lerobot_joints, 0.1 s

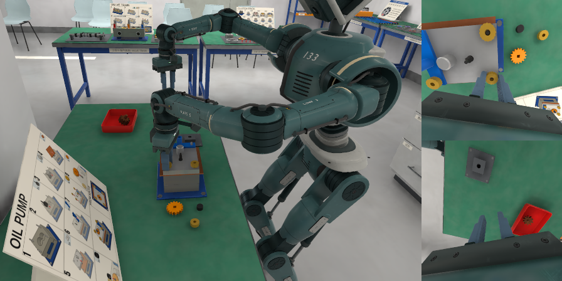R joints 107 51 -109 86 -79 85 94, 515 -313 204, 0 0 -100, 88 47 0, 27. L joints 85 22 -93 76 86 -84 -145, 536 98 114, 0 -1 -100, 33 94 0, 24. Torso joints 387. Base. Camera 544 818 638, -16 -84 -52, -99 16 4
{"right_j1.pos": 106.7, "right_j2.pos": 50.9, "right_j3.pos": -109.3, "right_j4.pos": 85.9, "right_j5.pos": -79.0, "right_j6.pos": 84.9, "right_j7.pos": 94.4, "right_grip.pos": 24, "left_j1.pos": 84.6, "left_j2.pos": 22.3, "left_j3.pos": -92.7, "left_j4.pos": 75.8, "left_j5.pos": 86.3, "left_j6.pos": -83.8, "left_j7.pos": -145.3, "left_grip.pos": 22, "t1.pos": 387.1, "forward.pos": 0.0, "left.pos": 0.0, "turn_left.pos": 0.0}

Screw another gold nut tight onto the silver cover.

{"right_j1.pos": 106.7, "right_j2.pos": 50.9, "right_j3.pos": -109.3, "right_j4.pos": 85.9, "right_j5.pos": -79.1, "right_j6.pos": 85.0, "right_j7.pos": 94.5, "right_grip.pos": 24, "left_j1.pos": 84.6, "left_j2.pos": 22.3, "left_j3.pos": -92.7, "left_j4.pos": 75.8, "left_j5.pos": 86.3, "left_j6.pos": -83.8, "left_j7.pos": -145.3, "left_grip.pos": 36, "t1.pos": 387.0, "forward.pos": 0.0, "left.pos": -0.1, "turn_left.pos": 0.0}
